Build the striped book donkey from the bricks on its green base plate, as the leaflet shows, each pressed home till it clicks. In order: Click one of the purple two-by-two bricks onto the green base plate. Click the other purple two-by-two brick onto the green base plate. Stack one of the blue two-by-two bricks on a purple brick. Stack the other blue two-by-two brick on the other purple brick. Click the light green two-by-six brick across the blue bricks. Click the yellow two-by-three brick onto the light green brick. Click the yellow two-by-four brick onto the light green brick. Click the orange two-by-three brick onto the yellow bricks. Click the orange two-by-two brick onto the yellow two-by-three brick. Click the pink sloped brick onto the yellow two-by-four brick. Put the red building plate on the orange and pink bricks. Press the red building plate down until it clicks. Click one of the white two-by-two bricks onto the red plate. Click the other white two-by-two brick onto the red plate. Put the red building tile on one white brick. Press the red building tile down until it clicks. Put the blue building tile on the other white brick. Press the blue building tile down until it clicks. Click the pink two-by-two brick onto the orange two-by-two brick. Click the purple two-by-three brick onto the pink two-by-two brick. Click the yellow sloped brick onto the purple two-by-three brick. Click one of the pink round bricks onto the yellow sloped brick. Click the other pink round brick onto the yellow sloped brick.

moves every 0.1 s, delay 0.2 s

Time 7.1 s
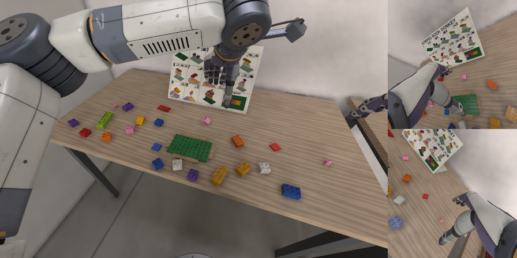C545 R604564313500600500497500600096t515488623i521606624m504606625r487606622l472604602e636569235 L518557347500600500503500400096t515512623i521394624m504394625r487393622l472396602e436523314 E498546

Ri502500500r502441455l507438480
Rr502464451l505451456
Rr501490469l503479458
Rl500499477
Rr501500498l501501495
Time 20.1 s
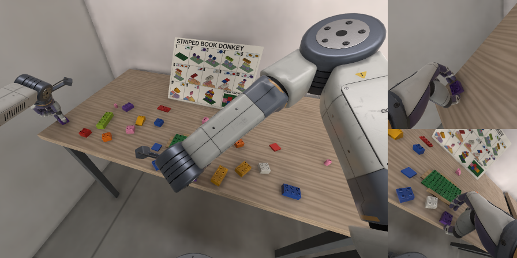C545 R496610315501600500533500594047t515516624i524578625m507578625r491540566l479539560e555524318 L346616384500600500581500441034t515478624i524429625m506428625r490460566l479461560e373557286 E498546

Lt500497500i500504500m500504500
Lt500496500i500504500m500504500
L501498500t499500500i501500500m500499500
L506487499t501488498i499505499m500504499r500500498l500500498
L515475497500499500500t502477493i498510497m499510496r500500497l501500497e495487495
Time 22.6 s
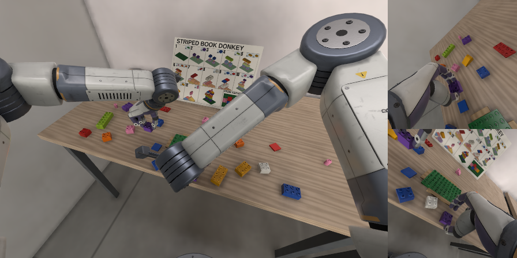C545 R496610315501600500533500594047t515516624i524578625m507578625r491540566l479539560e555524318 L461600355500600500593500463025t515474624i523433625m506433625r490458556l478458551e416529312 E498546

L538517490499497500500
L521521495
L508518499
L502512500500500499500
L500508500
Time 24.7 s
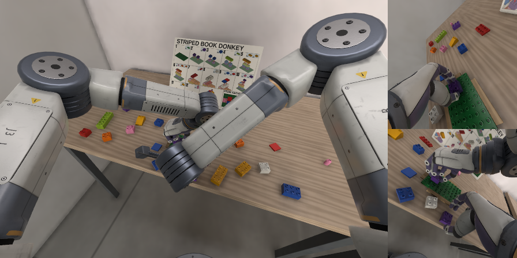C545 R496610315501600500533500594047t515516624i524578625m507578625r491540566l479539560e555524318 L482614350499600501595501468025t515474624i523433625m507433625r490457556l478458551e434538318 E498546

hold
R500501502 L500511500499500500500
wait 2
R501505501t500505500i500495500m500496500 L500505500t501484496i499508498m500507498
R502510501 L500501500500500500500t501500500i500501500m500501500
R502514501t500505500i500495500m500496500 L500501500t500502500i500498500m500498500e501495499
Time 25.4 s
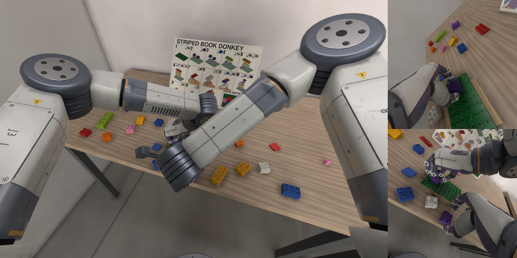C545 R496611315500600500533500594045t515517624i524577625m507577625r491540566l479539560e555524319 L482614350499600501595501468026t515474624i523433625m507433625r490457556l478458551e434538318 E498546

R501514500t500504500i500495500m500496500e500515505 L500498500t500504500i500496500m500496500e502495499
Rt500503500i500496500m500496500e501513504 L500486499t500509500i500489500m500489500r500501502l500501501
R500503500t500503500i500495500m500496500 L495471499t500509500r500503503l501503503
Rt500503500i500495500m500496500 L480463497500501500500t500506500m500494500r500502506l501502505
Rt500504500i500495500m500496500 L463464495500502500500t500501500r500501504l500501503e464467485
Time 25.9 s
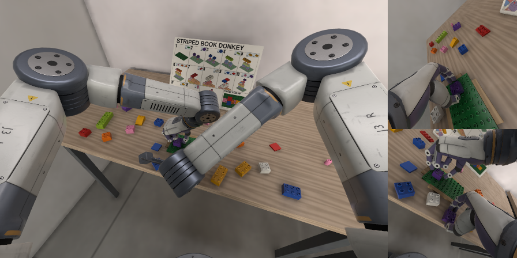C545 R497616314500600500533500594031t515523624i524568625m507570625r491540566l479539560e555529319 L480606349499600501595502468047t515485624i523423625m507422625r490460559l479461553e432533317 E498546

Rt500499500i500501500m500496500 L449470493500502500500r500500503l500500502e455464479
R499498500t500501500i500499500m499500500 L442477492499502500500r500500502l500500502e448472475
R500485504t501513497i499493498m499496498r500500499l500500499e509497499 L439484491i501500500r500500502e444485473
R500471512t502525493i498487497m499491497r500500497l500500497 L438489492499502500500r500500502l501500502e444493471
R501467531t503532489i498484495m500486495l501500497 L438493491499502500500r500500502e444498467
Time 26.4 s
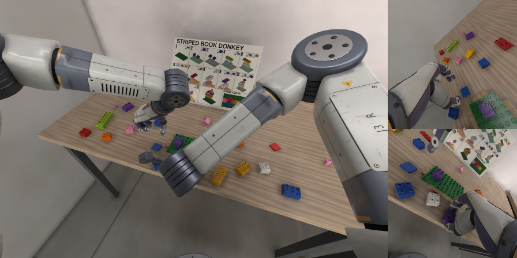C545 R497612316500600500533500594027t515525624i524567625m506568625r491540566l479539559e556529319 L453594345499600501594501465048t515485624i524422625m507422625r490460563l478461557e409519306 E498546

R501473549i498484495r500500497 L439497491499502500500r500500502l500500502e448502465
R501485558500499500500t504530489i498483494m500486494r500500497l501501497 L442503492500502500500e452509465
R502497558 L447507493500502500500l500500501e457516467
R501511541r499500497l500500498 L461514494
R501520523r499500497l500500498 L475516496
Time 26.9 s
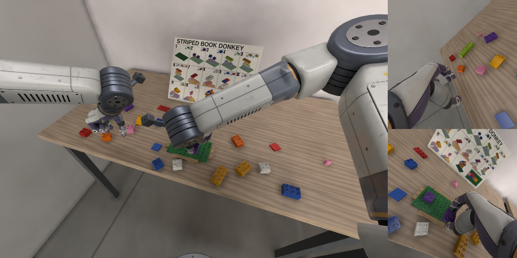C545 R497603338501600499532500595026t514526624i524566625m507567625r491540561l479540555e566524317 L425594341500600500592500461048t515485624i524422625m507422625r490460566l478461559e382522289 E498546

R500520508 L488511499
R500514502r500501498l500501498 L496504500
R500509500
R500506500
R500504500r500501499l500501499
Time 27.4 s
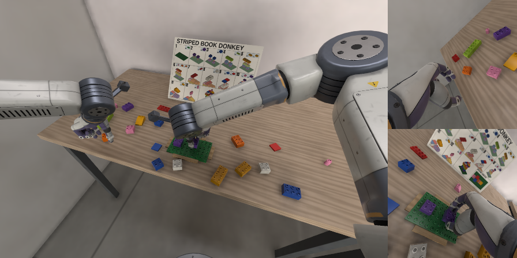C545 R497610344501600500532500595025t514526624i524566625m507567625r490541558l479540552e566530319 L418598340500600500592500461048t515485624i524422625m507422625r490460566l479461559e377526285 E498546

R500503500
hold
Rr500501499
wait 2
R500502499501502502500
R500504499501503503500
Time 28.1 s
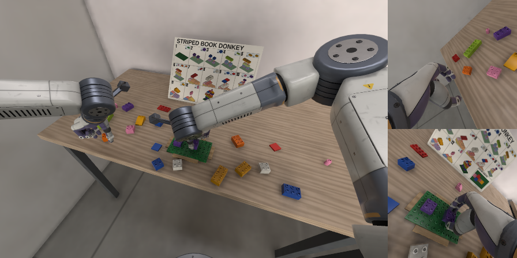C545 R497612344501600500532500595025t514526624i524566625m507567625r490542556l478541551e566531319 L418598340500600500592500461048t515485624i524422625m507422625r490460566l479461559e377526285 E498546

R500505499501503502500
R500505500
R500506500
R500508500
R500510500
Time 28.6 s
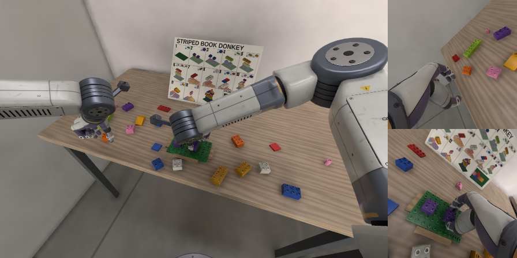C545 R497613344498600502536499593025t514526624i524566625m507567624r490542556l478541551e566532319 L418598340500600500592500461048t515485624i524422625m507422625r490460566l479461559e377526285 E498546

R500512500
R500510500
L500501501
hold
hold
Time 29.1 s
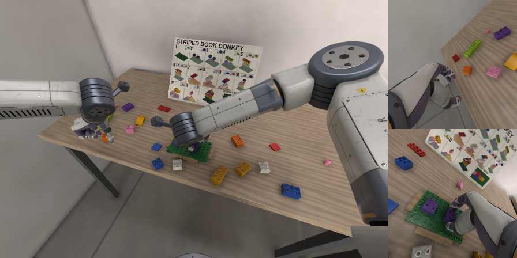C545 R497615345498600502536499593025t514526624i524566625m507566624r490542556l478541551e565534320 L418598341500600500592500461048t515485624i524422625m507422625r490460566l479461559e377526286 E498546

hold
R500505500t502516496i499492498m499493498 L508491510
R500500500500500500500t500499500i500499500m500499500 L517482520
R500500500t500498500i500502500m500502500e498495499 L530483532
R500498500t500496500i500504500m500504500e499495499 L539490540
R501486499t500491500i500511500m500511500r500499502l500499501e503490497 L544498545500501500500
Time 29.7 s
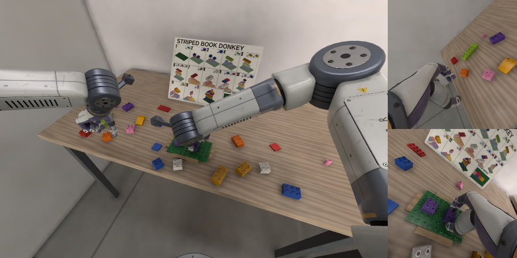C545 R497614344498600502536499593030t514523624i524568625m507568624r490542556l478541551e565532319 L427592349500600500592500461048t515485624i524422625m507422625r490460566l479461559e383523291 E498546

R503472498500497500500t501491500i500510500m500510500r500497503l501497503e511483494 L545504547
R513463492500487500500t501495500m500506501r500499506l500498505e530476487 L545510546
R524463485500476499500i500502500r500499504l500499503e551474479 L544516544
R534469479499470499500r500499503l500500502 L539525539
R539477476499467499500r500500502l501500502 L532532532
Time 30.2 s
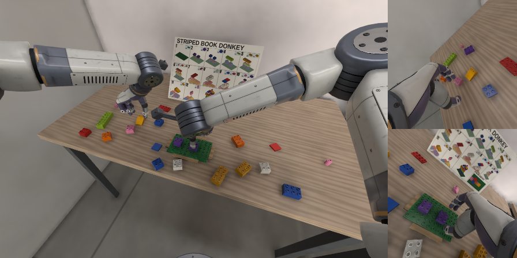C545 R502601341498600502519499598048t515515624i524578625m507579625r490540562l478539555e577523314 L448596371500600499592500460048t515485624i524422625m507422625r490460566l479461559e410526309 E498546

R541486475499467499500r500500502 L518534520
R541492475499467499500r500500502e571508452 L507530508e513516507
R537499476500469499500r500500502l500500502e562513451 L500518502
R531504479500472499500 L499507500
R522510486500479500500 L499501500
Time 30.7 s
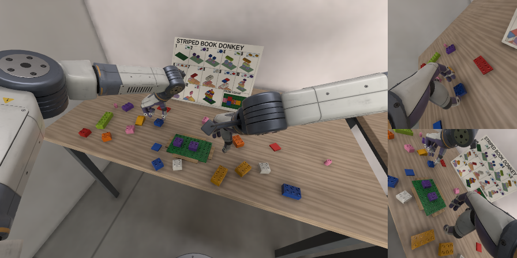C545 R522594328499600500462499593048t515515624i524578625m507578625r490540565l479539558e612525292 L457610380500600500592500460048t515485624i524422625m507422625r490460566l479461559e423536316 E498546

R514513492500485500500l500500501
R506510496499492500500
hold
R500501500
hold
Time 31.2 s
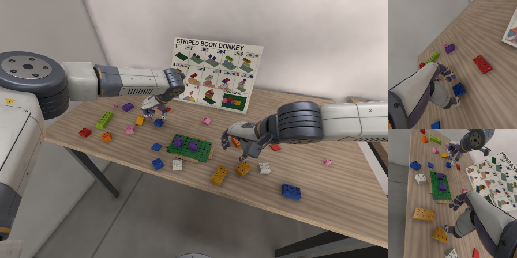C545 R529598324500600500442500581048t515515624i524578625m507578625r490540565l479539560e622531282 L457610380500600500592500460048t515485624i524422625m507422625r490460566l479461559e423536316 E498546

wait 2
L501506499t500495500i500505500m500505500
L502511499
L502515499i500505500
L501515500t500497500i500505500m500504500
L500510500t500497500i500505500m500504500
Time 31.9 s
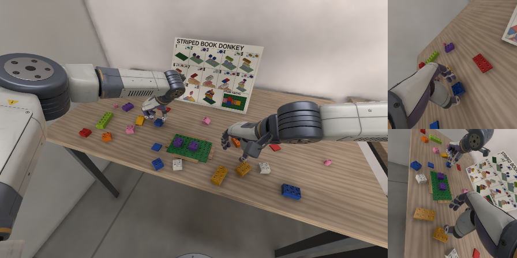C545 R529598324500600500442500581048t515515624i524578625m507578625r490540565l479539560e622531282 L458614380500600500592500460039t515480624i524427625m507427625r490460566l479461559e423538316 E498546

Lt500497500i500505500m500504500
Lt500497500i500505500m500504500
Lt500496500i500505500m500504500
Lt500501500i500501500m500504500
L500498499t500499500i499502500m499500500
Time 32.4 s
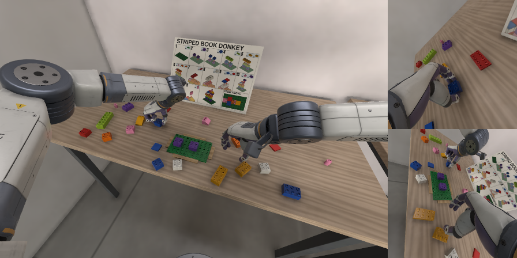C545 R529598324500600500442500581048t515515624i524578625m507578625r490540565l479539560e622531282 L458616380500600500592500460029t515477624i524433626m507432625r490460566l479461559e423540317 E498546

L502485497t501487497i499507498m499504498r500500499l500500499
L505470494t502475493i498512496m499509496r500500497l501500497e499482497
L515461482500499500500t503468489i498516494m500513494e501474495
L525462468500497500500t503470490m500513495r500500497l501499497e504474495
L534470457499496500500i498516495m500514495r500500497l501499497e509477496
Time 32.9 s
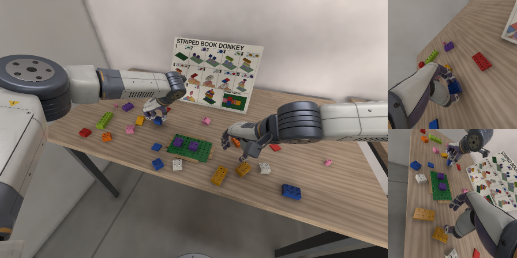C545 R529598324500600500442500581048t515515624i524578625m507578625r490540565l479539560e622531282 L460606376500600500592500461026t514475624i524435625m506434624r490460563l479461557e423533315 E498546

L538480452499496500500t504470490
L538493452499497500500r500500497l500500498
L535503456500497500500
L524515470499497500500r500499497l500500498
L513523484
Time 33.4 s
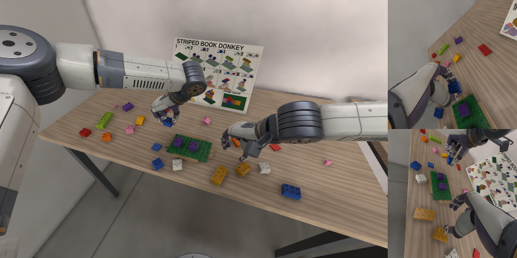C545 R529598324500600500442500581048t515515624i524578625m507578625r490540565l479539560e622531282 L476597355500600501594500466026t514475624i524435625m507434625r490460560l479460554e429526315 E498546

L505521495
L502514498r500499499l500499499
L500508500
L500506500
L500504500r499499499l500499499
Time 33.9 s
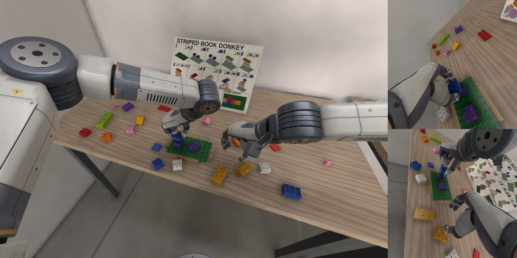C545 R529598324500600500442500581048t515515624i524578625m507578625r490540565l479539560e622531282 L482606349500600500595500468026t514475624i524435625m507434625r490459557l479460552e432531316 E498546

L500503500
Le501496499
hold
hold
hold
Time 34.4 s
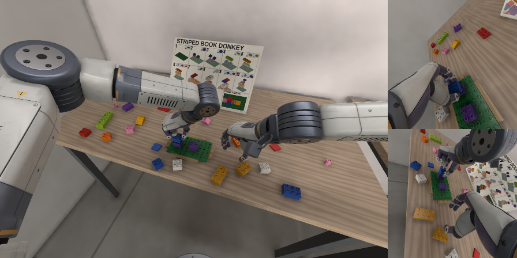C545 R529598324500600500442500581048t515515624i524578625m507578625r490540565l479539560e622531282 L482607349500600500595500468026t514475624i524435625m507434625r490458556l478458551e433531316 E498546

Lt505470490r500499500
L500501501500498500500
L500503501501495500500
L500504501501495500500
L500504501500497500500
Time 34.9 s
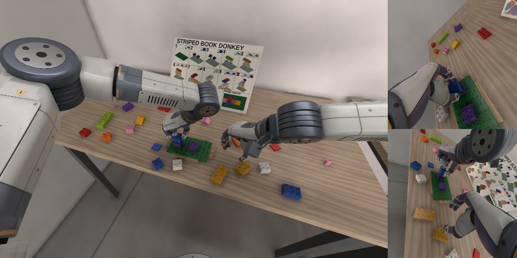C545 R529598324500600500442500581048t515515624i524578625m507578625r490540565l479539560e622531282 L482608349500600500596500472026t515475624i524435625m507434625r490457556l478458551e433532317 E498546

L500505501
L500507500
L500509500
L500511500
L500511500
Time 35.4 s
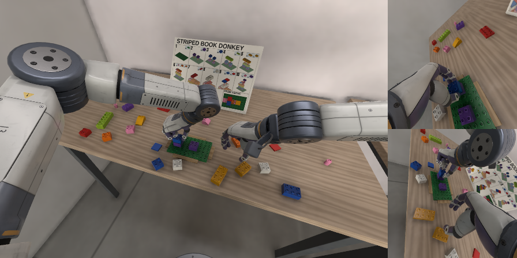C545 R529598324500600500442500581048t515515624i524578625m507578625r490540565l479539560e622531283 L482610350500600501596500474026t515475624i524435625m507434625r490457556l478458551e434533317 E498546

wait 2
Lt503470489
hold
L500508500t502477493i498512496m499510496
L500505500t501492499i499504499m500504499
L500501500500500500500t500501500i500499500m500499500
L500500500t500503500i500497500m500497500
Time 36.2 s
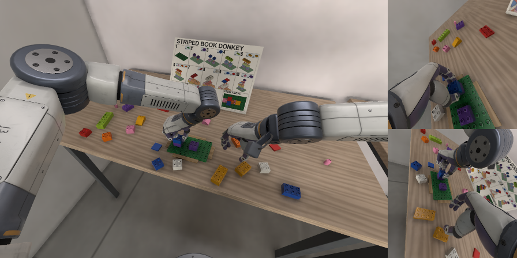C545 R529598324500600500442500581048t515515624i524578625m507578625r490540565l479539560e622531283 L482610350500600501596500474026t514476624i524435625m507434624r490457556l478458551e434534318 E498546

R498498501 L500498500t500504500i500495500m500495500
R489491500 L497486501t501510500i500487500m500488500r500501502l500501504
R477484500 L491474503t501507500i500489500m500491501r500502506l500501503
R460484501e465475532 L473472510500498500500t501504500i500494500r500501504l501502505
R447489502500500499500 L456480517500497500500m499499500l500500503
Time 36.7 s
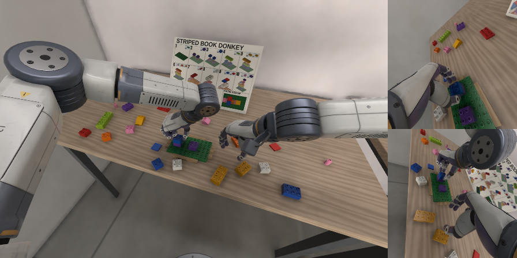C545 R523594324499600500442500581048t515515624i524578625m507578625r490540565l479539560e618528286 L479603351500600501597500474048t515485624i524422625m507422625r490459560l478459554e431531316 E498546

R440495502 L444488522500496500500t500499500i499500500r500500502l500500503e460491489
R437500502 L441493524500497500500l500500503e461494488
R437504501 L441496524500497500500r500500502l500500502e463497487
R439508501 L441498523500497500500r500500502l501500501e466501488
R439512501 L440500523500497500500r500500502l501500501e469503488
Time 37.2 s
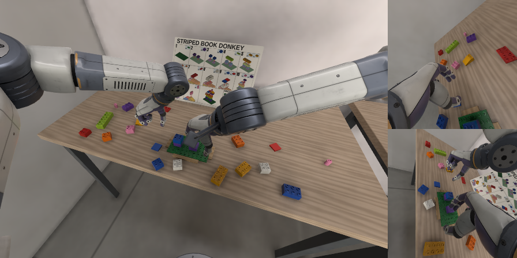C545 R495592325501600500442501581048t515515624i524578625m507578625r490540565l479539560e589519307 L454598361500600501598500479048t515485624i523422625m506422625r490459563l478460558e413527311 E498546

R441517501 L441502523500497500500r500500502e473505489
R448524501 L441504523500497501500l500501501e476508490
R458529501 L441505523500497501500r500501501e480507491
R476531501 L441508523500497500500r500501501e483509493
R491528500 L442510523501497500500e487511496
